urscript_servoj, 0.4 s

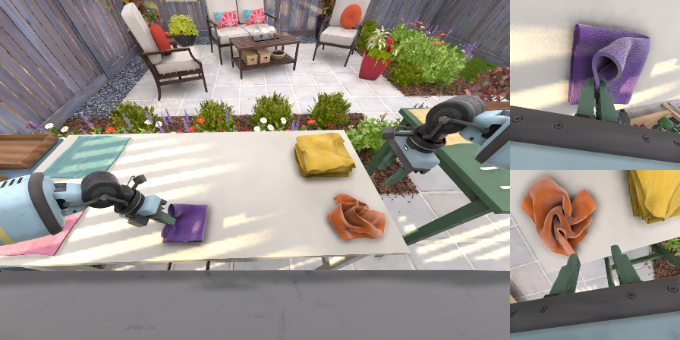R joints 113 68 -100 98 -86 79 -58, 483 -403 940, 1 9 -100, 100 -5 1, 47. L joints 89 71 -97 117 -91 52 40, 378 273 827, 0 -40 -92, -2 -92 40, 5. Torso joints 453. Base. Head 0 52. Camera 161 0 1361, 62 0 -78, 0 -100 0
servoj([1.9750, 1.1789, -1.7471, 1.7076, -1.5054, 1.3773, -1.0059]) # right
rq_move(146) # right
servoj([1.5598, 1.2331, -1.6929, 2.0393, -1.5831, 0.9130, 0.6950]) # left
rq_move(243) # left
set_torso([0.453])
set_base([0.000, 0.000, 0.0000])
set_head([-0.0013, 0.8990])

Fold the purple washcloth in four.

servoj([1.5491, 1.2341, -1.6933, 2.0262, -1.5719, 0.8994, 0.6726]) # left
rq_move(244) # left
set_head([0.0013, 0.8983])
